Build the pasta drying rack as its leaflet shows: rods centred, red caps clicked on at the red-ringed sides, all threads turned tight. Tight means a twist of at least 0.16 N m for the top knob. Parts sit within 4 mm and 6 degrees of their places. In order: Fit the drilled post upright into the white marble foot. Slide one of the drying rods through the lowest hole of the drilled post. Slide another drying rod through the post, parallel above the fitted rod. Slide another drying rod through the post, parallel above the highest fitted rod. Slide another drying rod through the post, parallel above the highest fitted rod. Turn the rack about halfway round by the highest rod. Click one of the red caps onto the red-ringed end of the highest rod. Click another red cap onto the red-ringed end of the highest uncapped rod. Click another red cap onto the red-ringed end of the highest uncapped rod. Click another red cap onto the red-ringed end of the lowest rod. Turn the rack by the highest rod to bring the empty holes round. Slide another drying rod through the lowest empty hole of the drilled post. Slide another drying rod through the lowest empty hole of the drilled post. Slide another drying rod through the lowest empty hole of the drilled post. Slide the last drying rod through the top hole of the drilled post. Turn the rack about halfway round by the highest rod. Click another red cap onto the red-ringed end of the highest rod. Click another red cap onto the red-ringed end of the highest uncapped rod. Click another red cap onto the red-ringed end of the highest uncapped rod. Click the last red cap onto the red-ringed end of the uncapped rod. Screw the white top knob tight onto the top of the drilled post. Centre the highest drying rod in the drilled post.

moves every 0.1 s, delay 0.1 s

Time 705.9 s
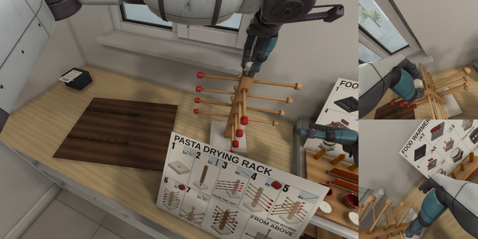C548 R607611339435538566575545547119t522487652i530630654m506630655e666554189 L556573373500600500481500402025t522465653i534419655m509419654e439514350 E517548

L500497501500550498500e456512495
L499498502500545498500e469511496
L499497502500542498500
L499497502500541498500
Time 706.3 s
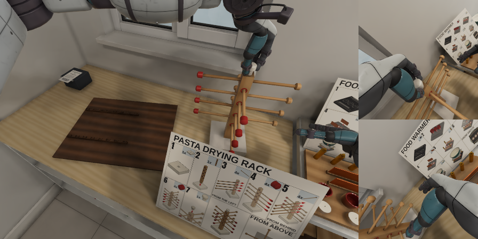C548 R607611339435538566575546547119t522487652i530630654m506630655e665554189 L556573373501600500424500435025t522465653i534419655m509419654e421519348 E517548

L500497502500540499500e494519501
L501497502500539499500t500494499i500504499m500503499
L502497501499539499500t500499500i500501500m500501500
L501498501499540499500t500501500i500499500m500499500
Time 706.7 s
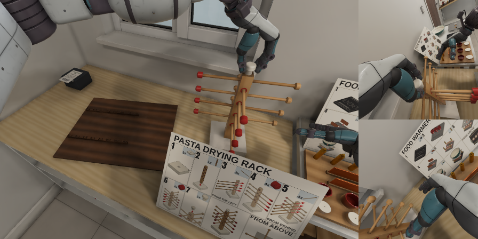C548 R607611339436538566575545547119t522487652i530630654m506630655e665554189 L556573374501600499401501484026t522465653i534419655m509418655e419526349 E517548

L501497501499532499500e518517505
L500498501500504499500t499500500i500499500m500499500
L500499499500477500500t500501500i500499500m500498500
L498499498500463500500t500502500i500498500
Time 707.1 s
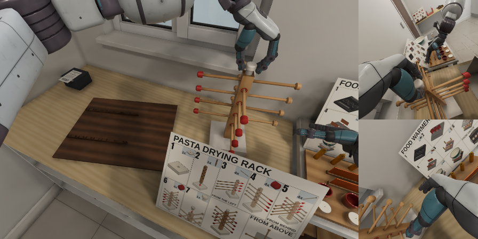C548 R607611339435538566575546547119t522487652i530630654m506630655e665554188 L556573374501600498400501508029t522467653i534417655m509417655e423532350 E517548

L499499497500461500500m500498500e486471494
L499500498500461500500e493479496
L501500499500461500500e500500500
L501501499501458500500e511521505
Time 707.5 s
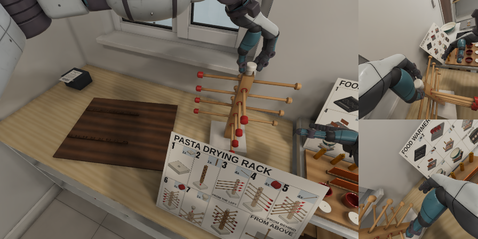C548 R607611339435538566575545547119t522487652i530630654m506630655e666554189 L555572373501600498410500456033t522469653i534415655m509415655e418523349 E517548

L501501499501455500500
L501500498501451500500
L502497498501448500500
L503499498501445501500t499497500i500504500m500503500e552485505
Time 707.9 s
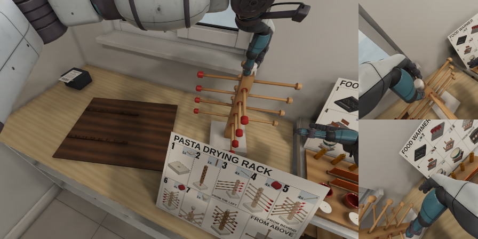C548 R607610339435538566575545547119t522487652i530630654m506630655e666554188 L556572373503600499453500412033t522469653i534415655m509415655e425527350 E517548

L503501499501442501500t499494500i500506500m500506500
L503500499501439502500i500506500e568483500
L503502499500439502500t500499499i499502499m500501499e567463493
L502500499500444503500t502495499i499502499m500502499e562444485
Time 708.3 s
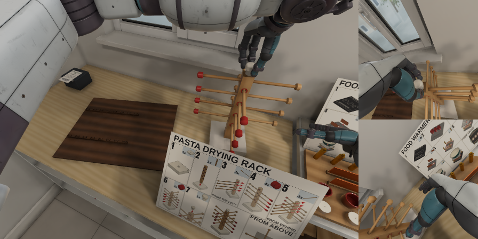C548 R607611339436538566575546547119t522487652i530630654m506630655e665554189 L556573372503600501531500405027t520466654i534420655m509418655e446522352 E517548

L501499499501463503500t503491498i499504499m499504498e541456486
L500498499501484502500t503488497i499505498m499505498
Li499506498
Lt502492499i499505499m500504499
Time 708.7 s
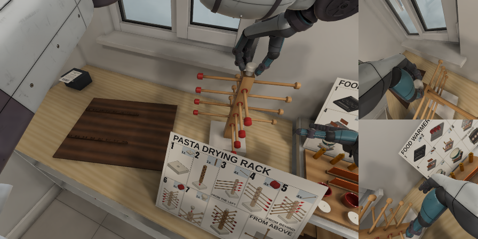C548 R607611339435538566575546547119t522487652i530630654m506630655e665554189 L556573372500600502568501427026t521465653i534419655m509419654e462507348 E517548

Lt501493499
hold
hold
L501498499
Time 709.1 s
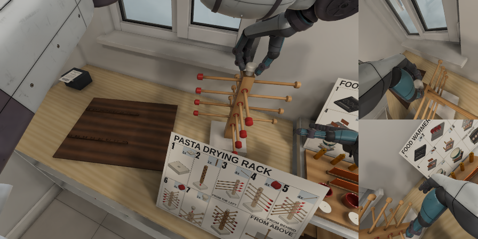C548 R607611339435538566575546547119t522487652i530630654m506630655e665554189 L556573372500600502568501427026t521466653i534419655m509419655e463507347 E517548

hold
hold
Lt501491498
Lt501490497i499506498m500505498
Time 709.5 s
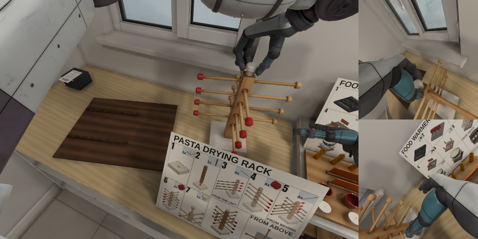C548 R607611339435538566575546547119t522487652i530630654m506630655e665554189 L557573372500600502568501427026t521465653i534419655m509419655e463507347 E517548

Lt501489497i499507498
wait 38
L499498499500519500500e484486498
L499498499500538500500
L497498499500549500500e449487500
L496499500500549499500
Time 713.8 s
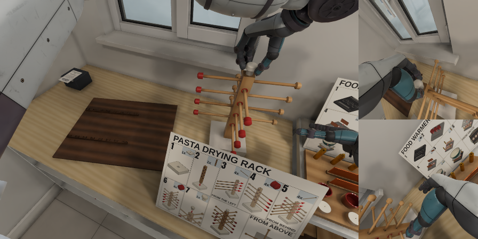C548 R607611339435538566575546547119t522487652i530630654m506630655e665554189 L556573372500600502549502413025t522465653i534420655m509419654e456504347 E517548

L497498501500550499500
L498498501500550499500e443511500
L499498501500550499500
L499498500500547499500
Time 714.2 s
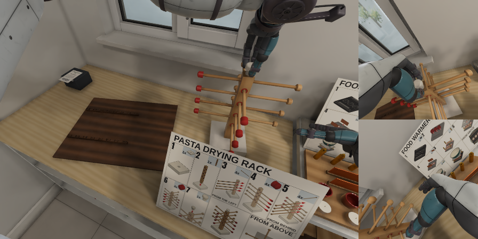C548 R607611339435538566575546547119t522487652i530630654m506630655e666554189 L556573373500600501483501401025t522465653i534420655m509419654e436505347 E517548

L499498500500531498500e470514499
hold
hold
L501497499
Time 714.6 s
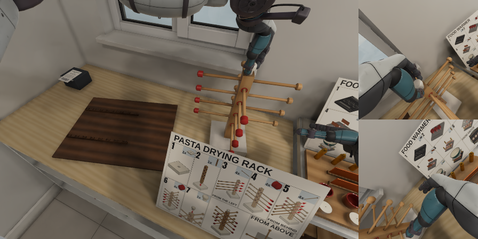C548 R607610339435538566575546547119t522487652i530630654m506630655e666554188 L556572372502600501443502418025t522465653i534420655m509419654e425509347 E517548

hold
hold
hold
hold
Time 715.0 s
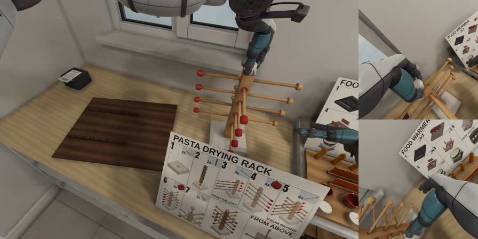C548 R607610339435538566575546547119t522487652i530630654m506630655e665554188 L556572372502600501443502418025t522465653i534420655m509419654e424509347 E517548

hold
Lt499489497
hold
hold
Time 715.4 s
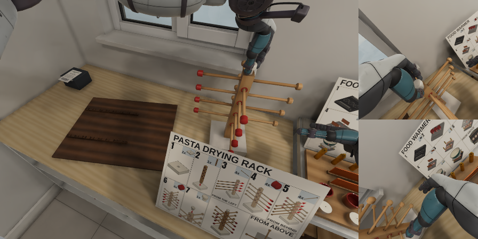C548 R607610339435538566575546547119t522487652i530630654m506630655e665554188 L556572372502600501443502418025t521465653i534420655m509419654e424509347 E517548

hold
hold
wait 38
L500498500500511500500t500485496i499509497m500507497
L500498500500522500500t500483495i499510497m500508497
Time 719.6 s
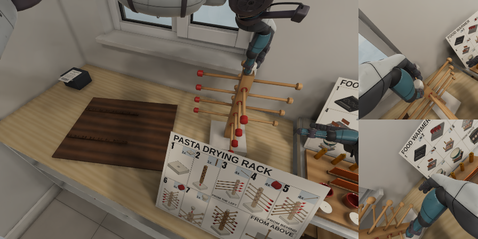C548 R607610339435538566575546547119t522487652i530630654m506630655e665554188 L556572372502600501442502418025t521465653i534420655m509419654e424509347 E517548

L499498501500528500500e484511499
L498498502500529500500t501482495
L499498501500529499500
L500499501499529499500
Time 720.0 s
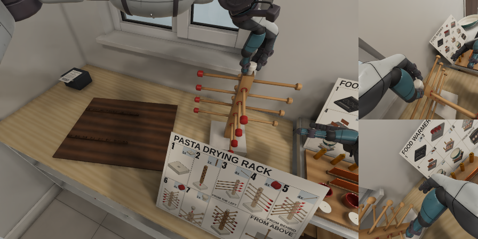C548 R607611339436538566575545547119t522487652i530630654m506630655e666554189 L556572373501600500416501446024t521465653i534420654m509419654e419514347 E517548

L501498500499529500500e500517503
L501497501499529500500
L501497501500528499500
L500499501500528499500e510520505
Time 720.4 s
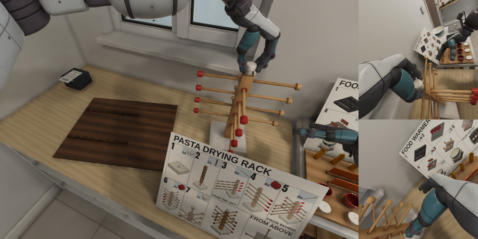C548 R607611339436538566575545547119t522487652i530630654m506630655e665554189 L556573373501600499402501482024t521465653i534420654m509419654e418521348 E517548

L500498501500528500500
L501498501499528500500
L501498500499528500500
L501498500500528500500e525512505
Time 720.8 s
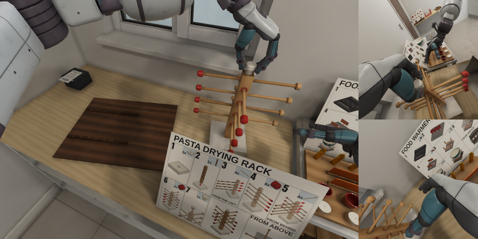C548 R607611339436538566575546547119t522487652i530630654m506630655e665554189 L556573374502600498402502521024t521465653i535420654m509419654e423529350 E517548

L501498500500528501500
L501498500500527501500
L501499499500518501500
hold
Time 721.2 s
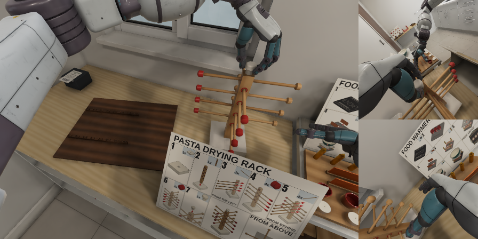C548 R607611339436538566575546547119t522487652i530630654m506630655e665554189 L556573374501600498417502556024t521465653i535420654m509419654e433535352 E517548

hold
hold
hold
L500498500
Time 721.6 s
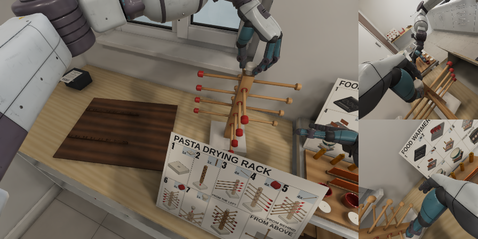C548 R607611339435538566575546547119t522487652i530630654m506630655e666554189 L556573374500600498418501558024t521465653i535420654m509419654e436535352 E517548

hold
hold
hold
hold
hold
hold
Lt502483495i498510497
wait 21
Lt503483496
hold
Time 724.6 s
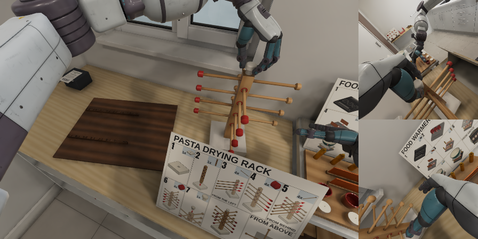C548 R607611339435538566575546547119t522487652i530630654m506630655e665554189 L556573374500600498418501557024t521465653i534420654m509419654e436535352 E517548

hold
hold
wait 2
L500500500
hold
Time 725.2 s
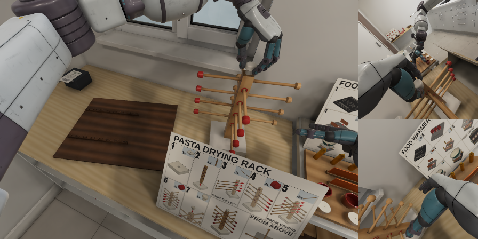C548 R607611339435538566575546547119t522487652i530630654m506630655e665554189 L556573374500600498418501557024t522465653i534420654m509419654e436535352 E517548

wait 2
Lt501484496i498509498m500507498
L500498499t501493498i499504499m500503499
L500497500t500501500i500500499m500499500
Li500499500
hold
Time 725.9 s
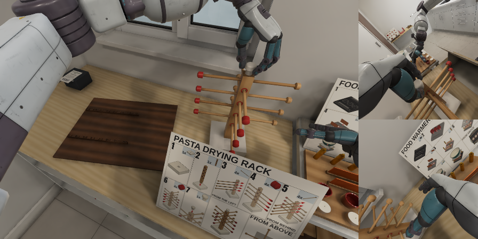C548 R607611339435538566575546547119t522487652i530630654m506630655e665554189 L556573374500600498418501557027t522467653i534419654m509418655e436535352 E517548

Lt500501500i500499500m500499500
Lt500502500i500498500m500498500
Lt500504500i500497500m500496500
Lt500503500m500497500
Lt500501500m500499500
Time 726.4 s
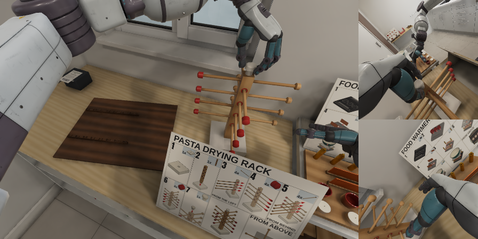C548 R607611339435538566575546547119t522487652i530630654m506630655e665554189 L556572374500600498418501557031t522468653i535417655m509416655e436535352 E517548

hold
L500500499500487500500
L499500499500469500500i499500500e469490496
L497499499500457500500
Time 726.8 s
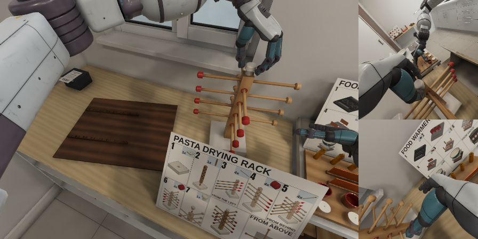C548 R607611339435538566575546547119t522487652i530630654m506630655e665554189 L556573374500600498412501548034t522470653i534415655m509415655e434535352 E517548

L497498498500456499500e462476492
L499499498500459498500
L500500498501461499500
L501499498501461499500e486468492
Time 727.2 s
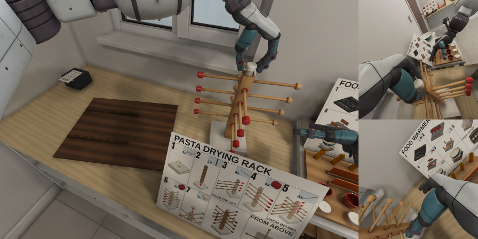C548 R607611339435538566575545547119t522487652i530630654m506630655e666554189 L556572374501600498400501491034t522469653i534415655m509415655e421526350 E517548

L500499498501462499500
L500499498500462499500e501488498
L500500498500459500500e510514505
L501501499501456500500e522533510
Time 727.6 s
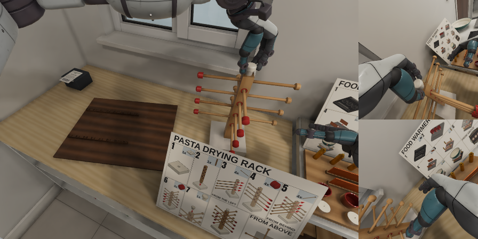C548 R607611340435538566575545547119t522487652i530630654m506630655e666555190 L556573373502600499419501442034t522469653i534415655m509415655e418517348 E517548

L501501500501452500500e532524510
L502500499501447501500
L502498498501443501500t500497500i500503500m500503500
L503498497501441502500t500495500i500501500m500505500e565487503
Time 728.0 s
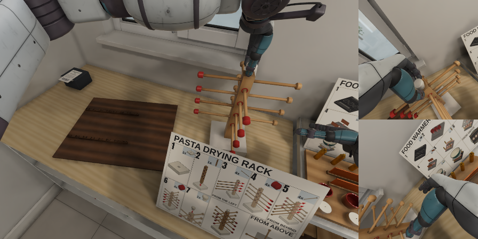C548 R607611339435538566575546547119t522487652i530630654m506630655e666554188 L556572372503600500473500404034t522469653i534415655m509415655e429525350 E517548

L503500498501440502500t500495500m500505500e567475498
L503500499501440502500t500495500m500500499e568453490
L502500499501446502500t500499499i500502499m500502499e560448485
L501498500501466502500t501493498i499506498m500504498e539462487
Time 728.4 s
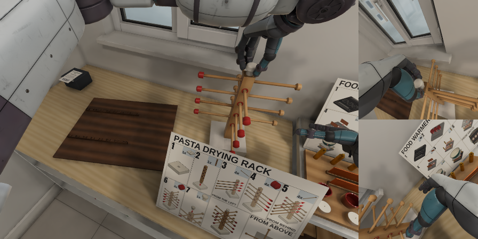C548 R607611339435538566575546547119t522487652i530630654m506630655e665554189 L556573372502600501552500415028t521465653i534416655m509418655e453515350 E517548

Lt502487497i499510498m499509498
L498499500t503484496m499508498
Lt502489498i499506499m500505499
Lt502489497
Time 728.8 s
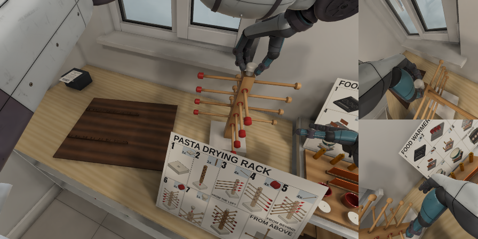C548 R607611339435538566575546547119t522487652i530630654m506630655e666554189 L556573372500600502568501427024t521464653i534418655m509421654e463506347 E517548

hold
hold
hold
hold
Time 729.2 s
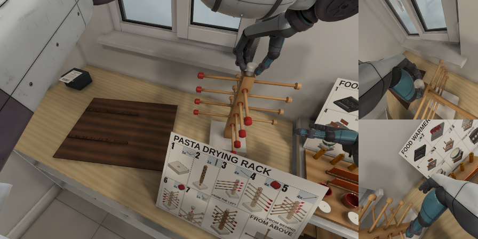C548 R607611339435538566575546547119t522487652i530630654m506630655e665554189 L556573372500600502568502426025t521464653i534418655m509421654e462506347 E517548

hold
hold
L500499500500510500500e490489498
L500499500500521500500
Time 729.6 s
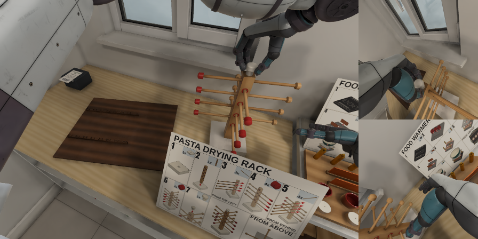C548 R607611339435538566575546547119t522487652i530630654m506630655e665554189 L557573372500600502567502426025t521464653i534418655m509421654e463506347 E517548

L498499499500528500500t502488497i499507498
L498499499500529500500t501487497i499508498m499505498e470498502
L498499500500528500500t501485496i499509498
L499499501500528499500t501484496i499510498m500506498e467500501
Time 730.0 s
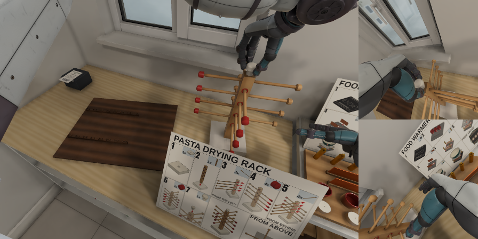C548 R607611339435538566575546547119t522487652i530630654m506630655e666554189 L556572372500600502535502406024t523464653i534417655m509421654e454503347 E517548

L499499500499528499500t501483496i499511498
L499499500499528499500t500483496i499512497m500506498e467502500
L499499500500528499500
L499499500500527499500
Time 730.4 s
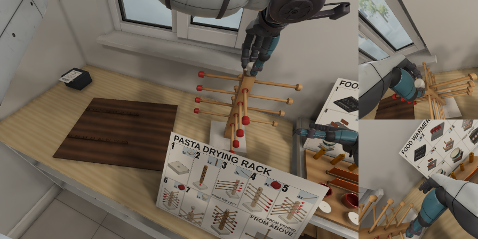C548 R607611339435538566575546547119t522487652i530630654m506630655e665554189 L556572372501600501498501400023t525463653i534417655m509422654e442503347 E517548

L500500500500492500500t496484495e508498500
hold
hold
hold
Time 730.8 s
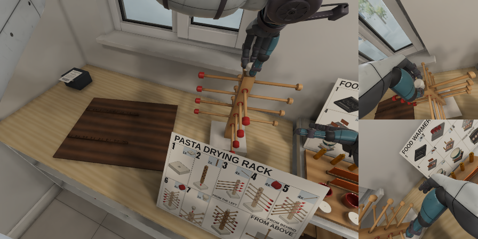C548 R607611339436538566575545547119t522487652i530630654m506630655e665554189 L556573373501600502500502400023t522464653i535418655m508421654e441503347 E517548

hold
L498500500
hold
Lt500486496i498510497
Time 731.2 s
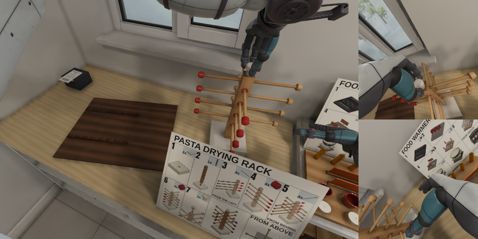C548 R607611339436538566575545547119t522487652i530630654m506630655e666554189 L556573372501600502500502400023t522464653i535418655m508421654e442503347 E517548

Lt499489497i498508498m500504499
hold
hold
Lt500486496m501505498
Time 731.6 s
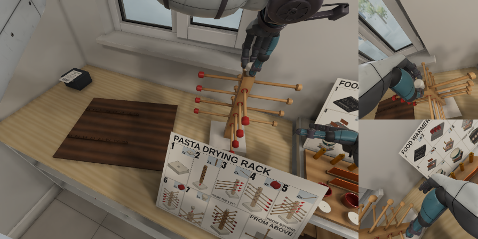C548 R607611339435538566575546547119t522487652i530630654m506630655e665554189 L556572372501600502500502400024t521464653i534418655m508421655e441503347 E517548

Lt500485496i498510498
Lt501483495i498511497m500506497
hold
Lm500506498
Lt500485495i499510497
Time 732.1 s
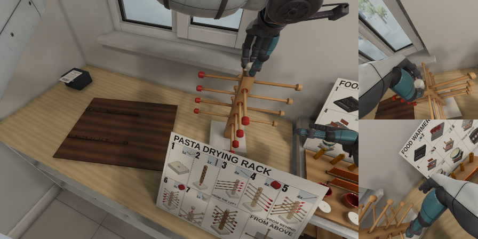C548 R607611339435538566575546547119t522487652i530630654m506630655e665554189 L556573372501600502500502400023t521464653i534418655m509421654e441503347 E517548

Lt500489497i499508498m500503499
Lt500488497m500504499
Lt500485496i498509497m500505498
Lt501484496i498510497
Lt501483495m500506498
hold
Lt500486497i498509498m500504499
Lt500488497i498508498m500503499
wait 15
L500500500500510500500
L499500500500518500500
L498500500500521500500t500487497i499509498
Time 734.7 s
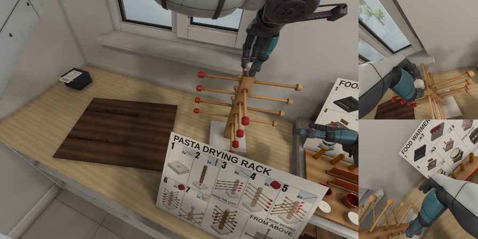C548 R607611339435538566575546547119t522487652i530630654m506630655e665554189 L556573373501600502492502400024t522464653i533418655m508422654e440504347 E517548

L499500500500518500500t498485496i499511497m501503499
L500500500500511500500t497484496i499512497m501503499
Lt495483495m501504499
hold
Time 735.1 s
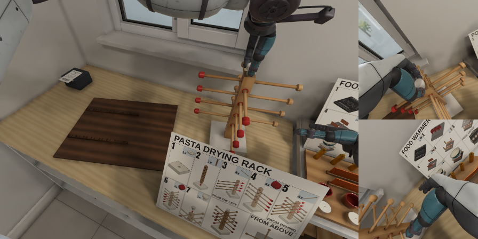C548 R607611339436538566575545547119t522487652i530630654m506630655e666554189 L556572372501600502473502404023t525464653i533417655m509423654e433506347 E517548

hold
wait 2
Lt493484495m500503499
hold
hold
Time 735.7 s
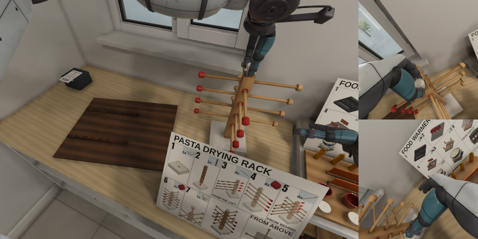C548 R607611339435538566575545547119t522487652i530630654m506630655e666554189 L556572373501600502473502404023t525464653i533417655m509423654e433506347 E517548

hold
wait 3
Lt492484495
hold
hold
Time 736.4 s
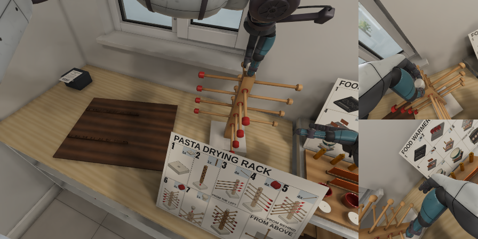C548 R607611339435538566575546547119t522487652i530630654m506630655e665554189 L556572372501600502473502404023t524464653i533417655m509422654e433506347 E517548

hold
hold
hold
hold
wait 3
